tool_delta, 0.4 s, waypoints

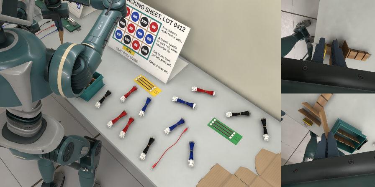R -370 873 1074, 0 100 1, 99 0 12, 2. L -543 1007 1111, 1 100 0, 72 0 70, 16. Base. Camera 1132, 0 78 62, 100 0 0

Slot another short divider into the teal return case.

R425542499500499533498 L438535500500500500500 B500500500
